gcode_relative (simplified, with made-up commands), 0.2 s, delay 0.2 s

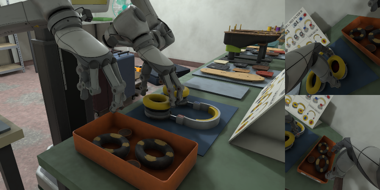R 536 -313 128, 0 0 -100, 100 1 0, 79, tips 11 3 134, 25 99 136, 7 99 135, -11 43 71. L 540 -104 59, 0 0 -100, -100 -2 0, 99, tips 9 7 133, 26 -108 135, 7 -109 135, -11 -44 69. Base. Camera 860 -575 310, -57 72 -39, 78 62 0

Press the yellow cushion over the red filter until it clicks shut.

T1 G91 G1 X0.0 Y0.0 Z0.0 A0.0 B0.0 C0.0 S79.4
T2 G91 G1 X0.2 Y0.0 Z2.8 A0.0 B-0.2 C0.2 S67.8
T2 M100 (thumb) 0.4 -3.9 -0.1
T2 M100 (index) -0.3 3.9 -0.2
T2 M100 (middle) -0.1 6.8 0.3
